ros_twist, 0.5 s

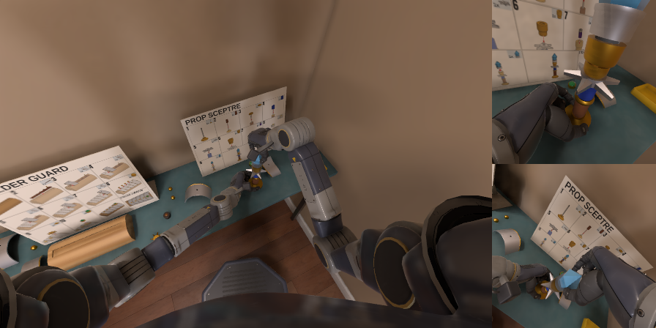R 477 -93 1021, 0 1 -100, 89 46 0, 23, tips 15 19 124, 14 68 126, 7 45 63, -10 42 56, -22 42 51. L 477 -90 815, 15 -71 -69, -98 -19 -1, 29, tips 22 -16 125, 18 -76 125, 6 -45 63, -10 -43 56, -22 -42 51. Base. Camera 98 -7 1572, 53 -7 -84, -12 -99 0

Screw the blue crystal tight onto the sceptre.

right_twist: {linear: {x: -0.001, y: 0.001, z: 0.000}, angular: {x: 0.00, y: 0.00, z: 0.52}}
right_gripper: {position: 0.027}
right_thumb: {thumb_x: -0.003, thumb_y: -0.037, thumb_z: 0.005}
right_index: {index_x: -0.007, index_y: 0.041, index_z: 0.011}
right_middle: {middle_x: 0.000, middle_y: -0.002, middle_z: 0.002}
right_ring: {ring_x: 0.000, ring_y: 0.000, ring_z: 0.000}
right_little: {little_x: 0.000, little_y: 0.000, little_z: 0.000}
left_twist: {linear: {x: -0.001, y: 0.000, z: 0.000}, angular: {x: 0.00, y: 0.00, z: 0.00}}
left_gripper: {position: 0.014}
left_thumb: {thumb_x: 0.000, thumb_y: 0.000, thumb_z: 0.000}
left_index: {index_x: 0.000, index_y: 0.000, index_z: 0.000}
left_middle: {middle_x: 0.000, middle_y: 0.000, middle_z: 0.000}
left_ring: {ring_x: 0.000, ring_y: 0.000, ring_z: 0.000}
left_little: {little_x: 0.000, little_y: 0.000, little_z: 0.000}
cmd_vel: {linear: {x: 0.000, y: 0.000}, angular: {z: 0.000}}
